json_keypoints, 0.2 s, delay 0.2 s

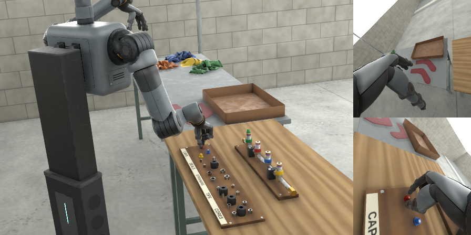R 511 -167 24, -1 -1 -100, 99 13 -1, 8, tips 17 29 123, 25 63 125, 6 44 75, -13 40 67. L 560 230 531, 0 0 -100, -100 0 0, 96, tips 17 13 122, 29 -106 123, 6 -107 125, -18 -107 121. Base. Camera -1036 -1279 841, 73 59 -34, 61 -79 -7
{"right": {"points": [511.8, -165.8, 143.7, 496.6, -169.1, 23.9, 524.5, -165.5, 23.6], "thumb": [17.1, 28.9, 123.1], "index": [25.0, 63.4, 124.9], "middle": [5.6, 43.6, 74.8], "ring": [-13.1, 40.2, 66.6]}, "left": {"points": [560.5, 230.0, 650.6, 502.4, 229.9, 530.6, 618.4, 230.0, 530.5], "thumb": [17.0, 12.7, 122.0], "index": [29.1, -106.0, 123.5], "middle": [5.6, -106.9, 124.6], "ring": [-18.0, -107.0, 121.0]}, "base": [0.0, 0.0, 0.000]}

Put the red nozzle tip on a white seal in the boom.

{"right": {"points": [511.6, -166.1, 137.6, 500.8, -168.5, 17.7, 520.7, -166.0, 17.5], "thumb": [17.1, 33.6, 123.1], "index": [24.7, 55.3, 124.9], "middle": [5.6, 43.6, 74.9], "ring": [-13.3, 40.2, 65.9]}, "left": {"points": [560.5, 229.9, 650.5, 502.4, 229.9, 530.5, 618.4, 229.9, 530.5]}, "base": [-0.1, 0.0, 0.000]}
